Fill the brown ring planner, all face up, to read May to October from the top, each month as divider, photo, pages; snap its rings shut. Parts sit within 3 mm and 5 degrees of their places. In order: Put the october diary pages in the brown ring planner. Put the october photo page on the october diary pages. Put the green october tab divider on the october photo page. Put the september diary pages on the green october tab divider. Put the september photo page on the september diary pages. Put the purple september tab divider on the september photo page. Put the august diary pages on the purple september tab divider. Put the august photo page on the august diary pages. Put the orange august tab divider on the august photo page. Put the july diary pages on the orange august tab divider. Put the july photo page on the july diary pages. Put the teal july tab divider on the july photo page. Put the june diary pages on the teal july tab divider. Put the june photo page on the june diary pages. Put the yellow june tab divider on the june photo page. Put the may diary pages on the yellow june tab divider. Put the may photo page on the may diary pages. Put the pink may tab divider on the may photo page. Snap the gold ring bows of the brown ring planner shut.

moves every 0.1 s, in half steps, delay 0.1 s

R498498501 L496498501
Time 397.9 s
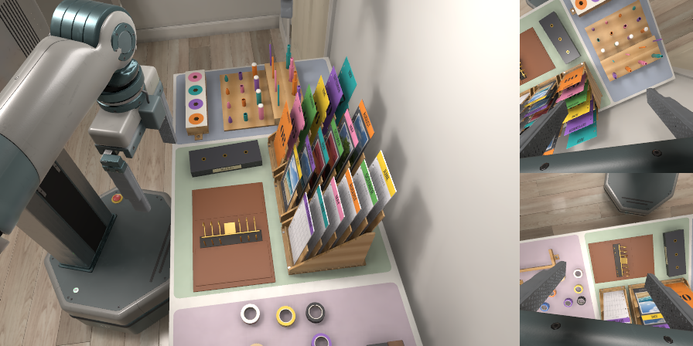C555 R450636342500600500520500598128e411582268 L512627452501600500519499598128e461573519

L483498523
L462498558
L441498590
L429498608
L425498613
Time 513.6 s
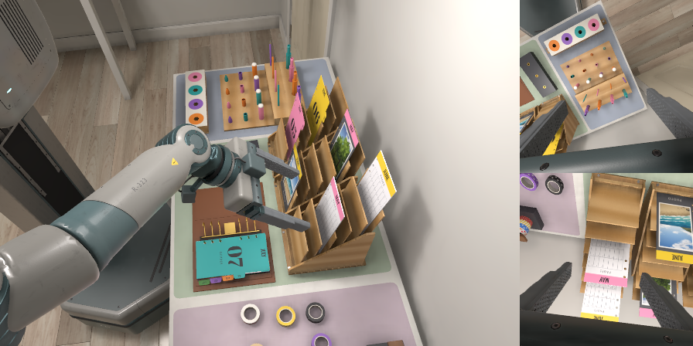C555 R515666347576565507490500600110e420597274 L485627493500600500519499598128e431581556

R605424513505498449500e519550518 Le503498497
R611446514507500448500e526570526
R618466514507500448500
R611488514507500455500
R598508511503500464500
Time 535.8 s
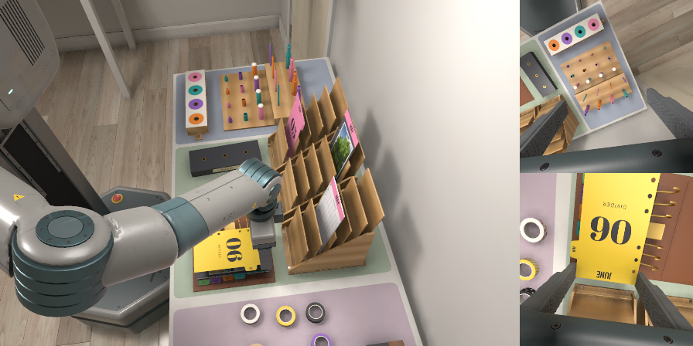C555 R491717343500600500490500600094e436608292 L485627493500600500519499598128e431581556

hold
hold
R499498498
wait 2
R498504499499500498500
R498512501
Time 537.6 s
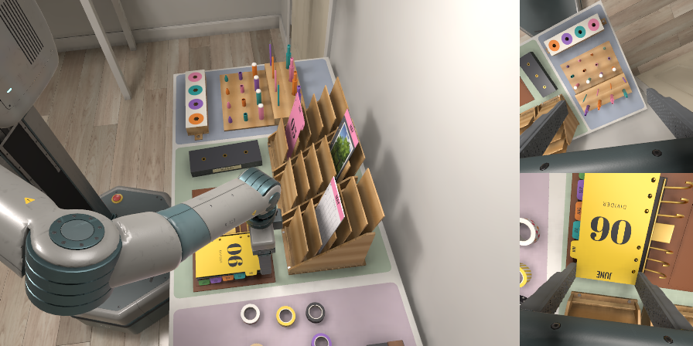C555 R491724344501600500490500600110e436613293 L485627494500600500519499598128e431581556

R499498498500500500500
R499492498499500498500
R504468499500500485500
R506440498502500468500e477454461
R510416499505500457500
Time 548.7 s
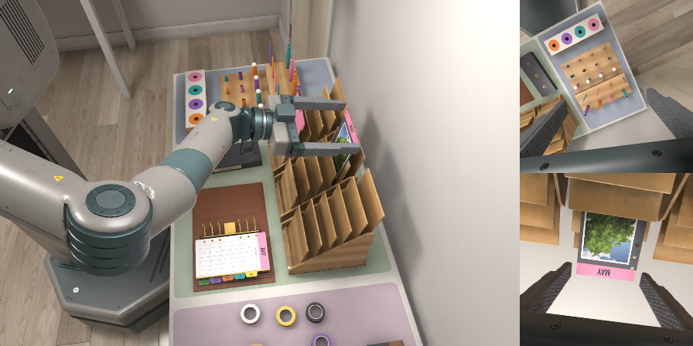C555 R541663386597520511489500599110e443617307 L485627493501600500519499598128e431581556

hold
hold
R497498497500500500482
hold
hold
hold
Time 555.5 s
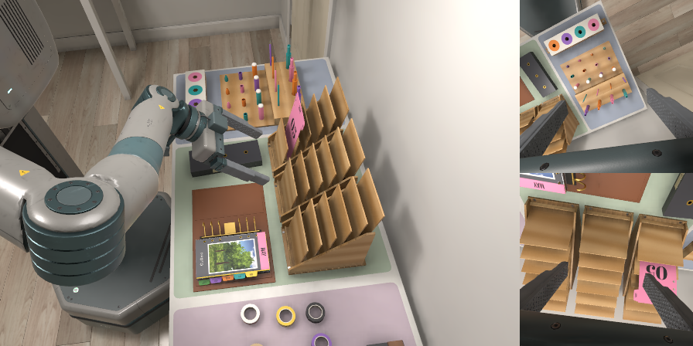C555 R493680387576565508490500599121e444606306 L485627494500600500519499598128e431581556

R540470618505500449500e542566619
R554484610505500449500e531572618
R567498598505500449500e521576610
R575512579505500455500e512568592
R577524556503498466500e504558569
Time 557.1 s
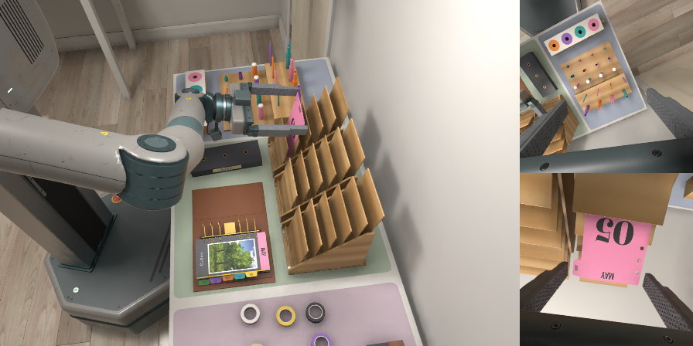C555 R517681417597521511489500599105e450626336 L485627494500600500519499598128e431581556

hold
R501472498
R508428500e509452495
R515386500e513420488
R516362500e513402488
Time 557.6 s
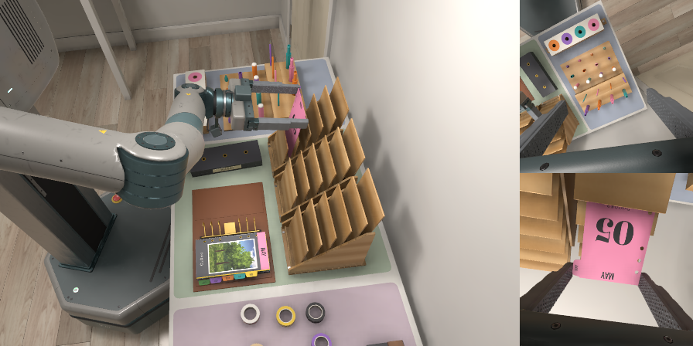C555 R519673418597521510489500599105e451620335 L485627493500600500519499598128e431581556

R510374483500500508500e506402469
R500402454498500523500e497398441 Le503500497
R485448421495500536500e483406413 Le503500497
R473490398495500545500e473420399
R461526386496500547500e465442391
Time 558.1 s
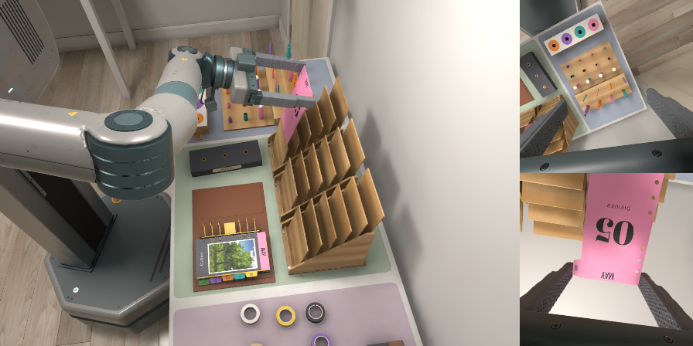C555 R519655408592537510489500599105e450600322 L485627494500600500519500598128e431581555

R458548383496500549500e460458397
R457560385494500549500e458466404
R458566389494500549500e459472416
R457570391494500549500e459476424
R457574393494500549500e462480434
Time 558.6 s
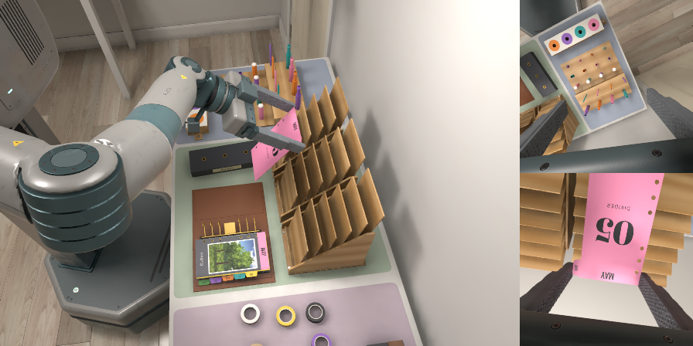C555 R510667384574566508489500599105e441592302 L485627494500600500519500598128e430581556

R455580394494502549500e463482439
R456582398494502549500e468486450
R455584400494502549500e473492460
R456586404494500549500e479502468
R456590406494500549500e486510477
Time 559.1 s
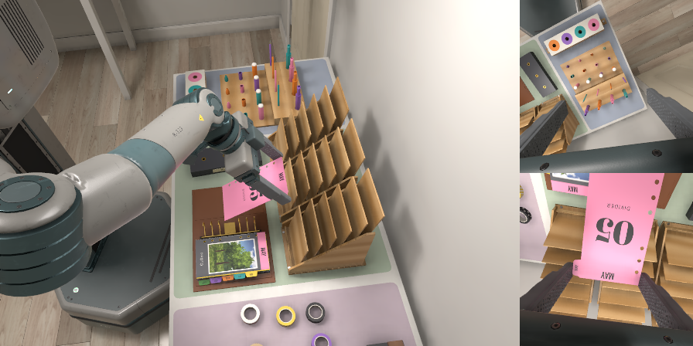C555 R502685363547588505490500599105e435590291 L485627494500600500519500598128e430581556

R457594410494500549500
R459598416494500549500
R459602424496500549500
R465600437496500547500
R469594452496502540500
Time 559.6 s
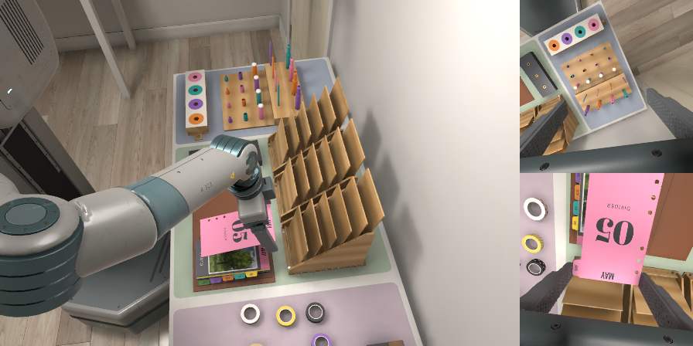C555 R494706346514599502490500599105e434598289 L485627493501600500519499598128e430581556

R477578469496500530500e523558533
R485562481496500518500e518542528
R492540492
R495520495
hold
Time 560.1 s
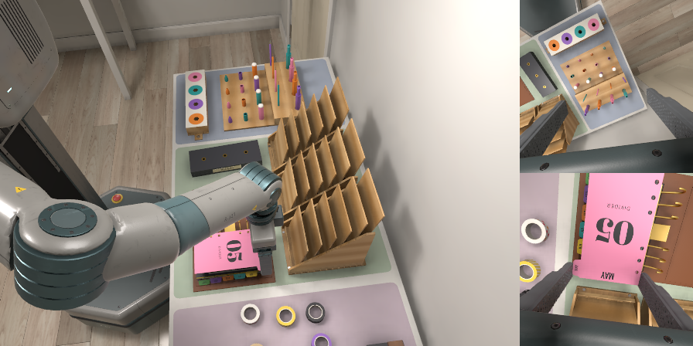C555 R491718342500600500490500599105e437606294 L485627494500600500519499598128e430580556

R499500498
hold
hold
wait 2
R496502499502500499500
R496508499
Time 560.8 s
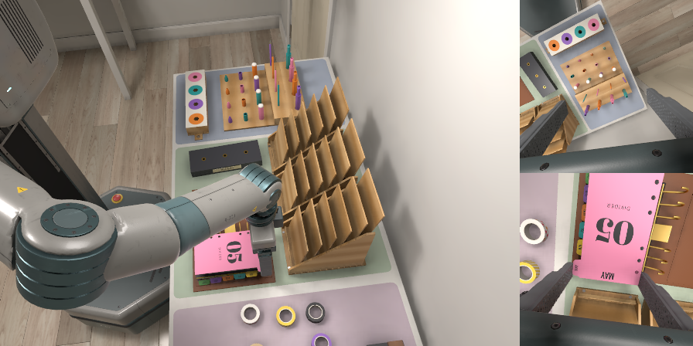C555 R491719342500600500490500599105e437606294 L485627494500600500519499598128e430580556

R496516499
R498520499
R498518499
R498512499
hold
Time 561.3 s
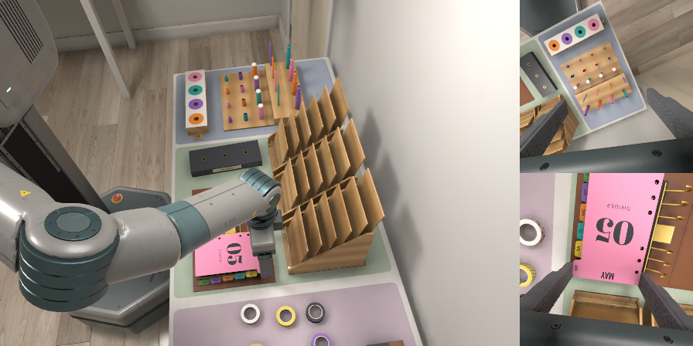C555 R491722342500600500490500599105e437609294 L485627493500600500519499598128e430580556

hold
R498502499500500500513
hold
hold
hold
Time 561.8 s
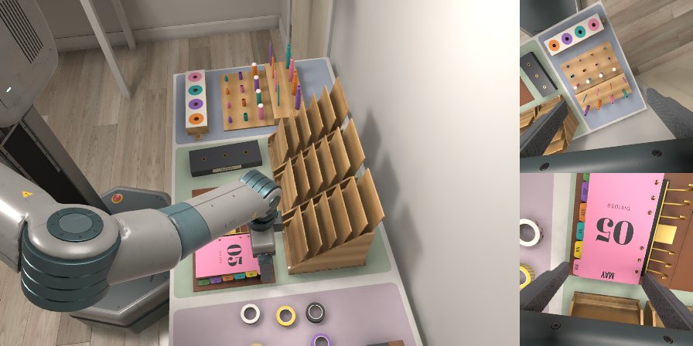C555 R491723342500600501490499599118e437609294 L485627494500600500519499598128e430580556

R498492499
R498472499
R496446499498500499500
R485416506485500498500e510436508
R467400517470500496500e521412534
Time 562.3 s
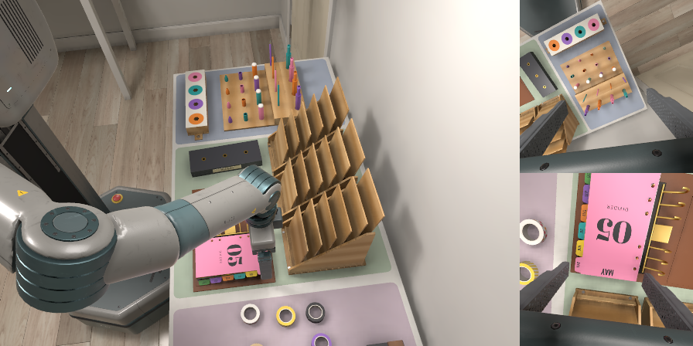C555 R491716342501600499490502599118e437604293 L485627493500600500519499598128e430580556

R444408538458500497500e539410570
R421436554453500496500e548426597
R410486559451502496500e554482610
R412532550453502496500e552536608
R432566533464502497500e540574589 Le505500497
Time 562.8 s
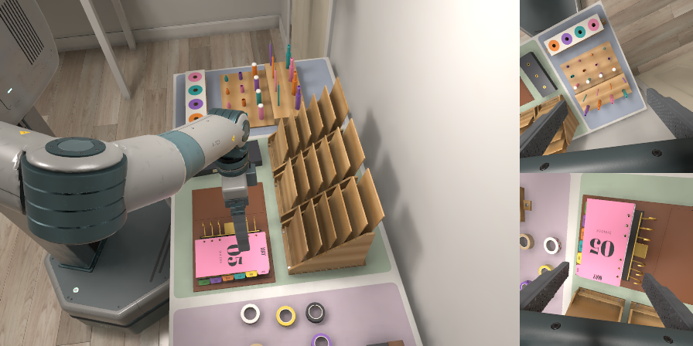C555 R476706352504594467491533594118e446593310 L485627494501600500519500598128e430581556

R456578514477500500500e522592552
R477570500e507584519
R488554495e498570501
R494532493
hold
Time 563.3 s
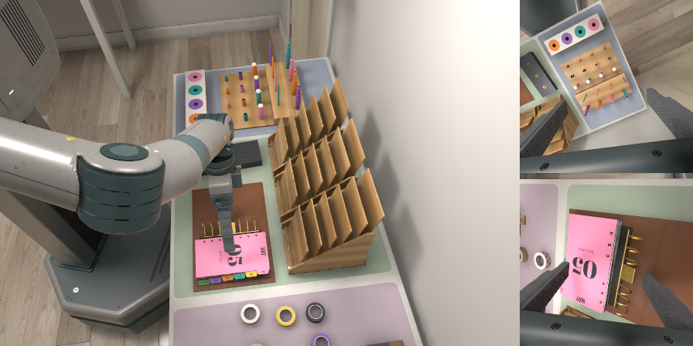C555 R471719353503591458491542590118e448608316 L485627493501600500519499598128e431581555

hold
hold
hold
hold
R499500488
R498500478
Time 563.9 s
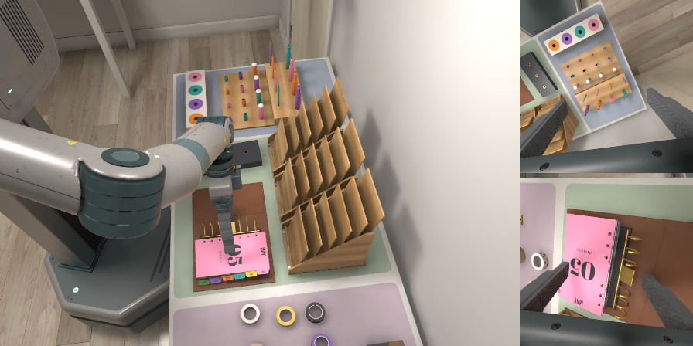C555 R471720354504591458491542590118e448609316 L485627494500600500519499598128e431581556

R499498473
R500496475
R499490480
R500484484
R498482486499500498500
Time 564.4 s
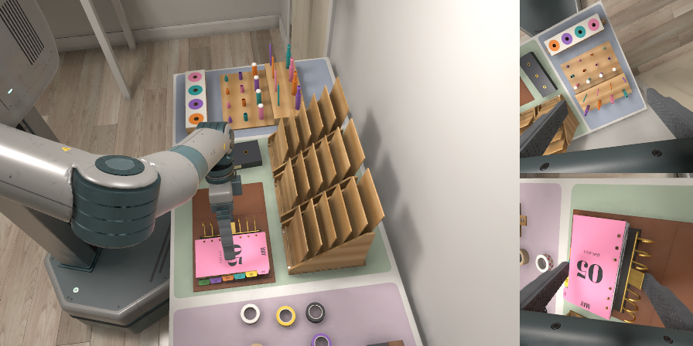C555 R471720349504591458491542590119e446608312 L485627493500600500519499598128e431581556

R500482485
R500484485
R500486484
R498490486
R498492486
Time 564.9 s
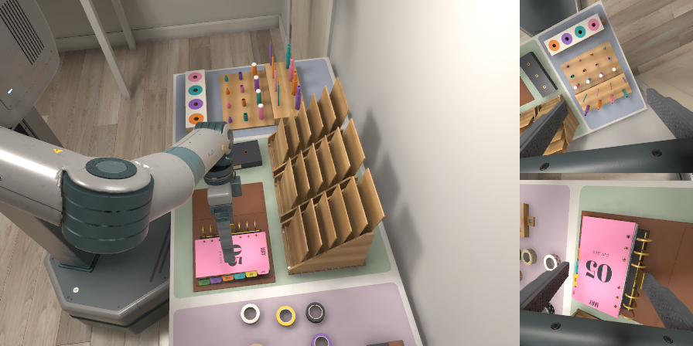C555 R471716346504591458491542590119e445606309 L485627493500600500519499598128e431581556

R499496488
R499496488
hold
hold
hold
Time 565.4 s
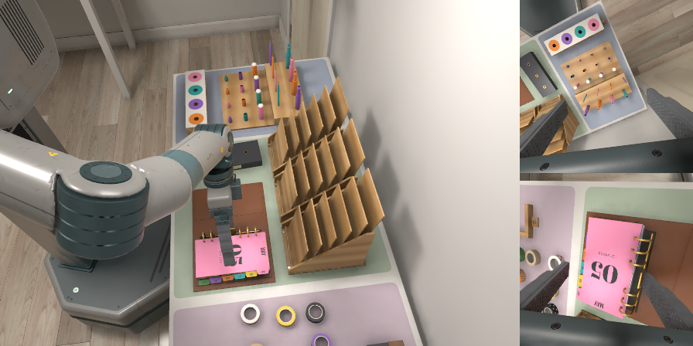C555 R472716344504591458491542590118e445605307 L485627493500600500519499598128e431581556

hold
R498466515
R499436533504500501500e505458509 Le505500497
R501416549517500502500e496444493
R504420553528500503500
R506428552536500503500
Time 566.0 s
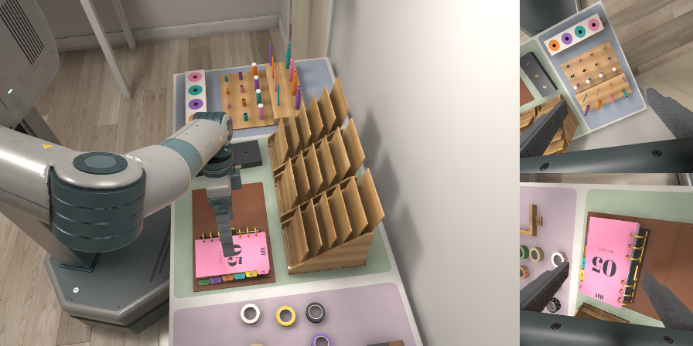C555 R472706350504593462491538592118e444598306 L485627494500600500519500598128e431582556

R511432551538500504500
R512430546540500504500
R513428540540500504500
R508432529536500503500
R503442518530500502500
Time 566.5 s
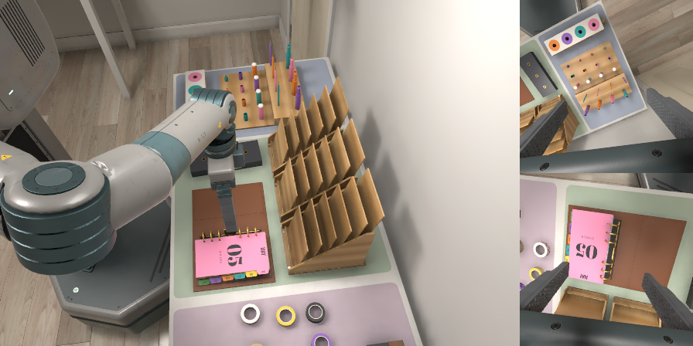C555 R474692360501599489490511599118e438592295 L485627493500600500519499598128e431582555

R500462508519500503500
hold
hold
hold
hold
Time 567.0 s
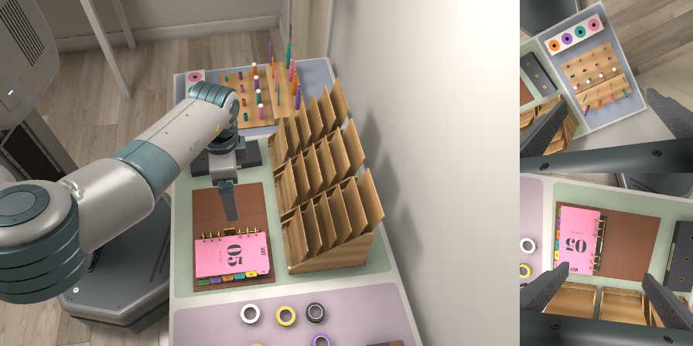C555 R475686362500600500490500600118e435592291 L485627493500600500519499598128e431582556

hold
hold
hold
R495500497
hold
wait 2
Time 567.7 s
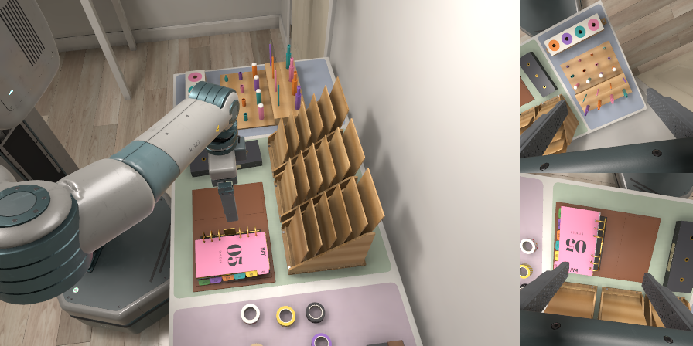C555 R475686362500600500490500600118e435592291 L485627494500600500519499598128e431582556

hold
hold
hold
hold
hold
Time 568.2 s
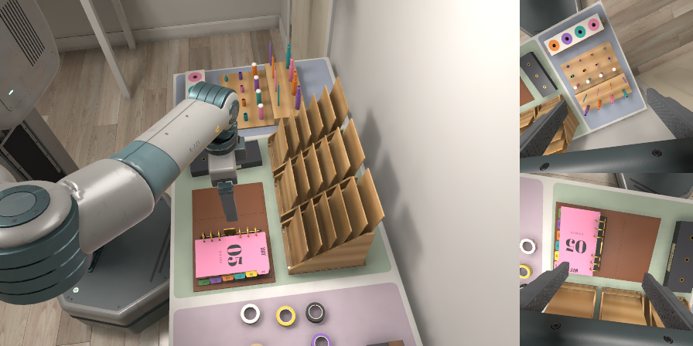C555 R475686362500600500490500600118e435592291 L485627494500600500519499598128e431582556

hold
hold
hold
hold
hold
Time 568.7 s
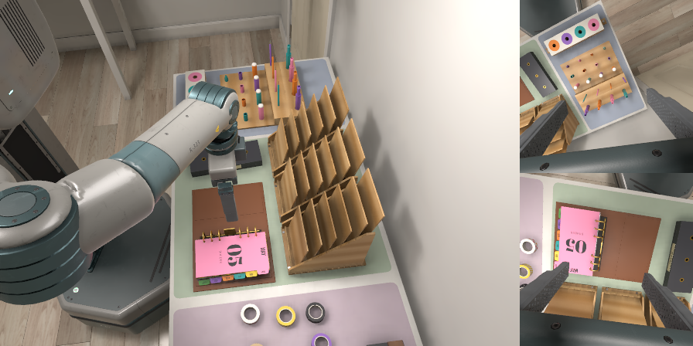C555 R475686362500600500490500600118e435592291 L485627494500600500519499598128e431582556

done
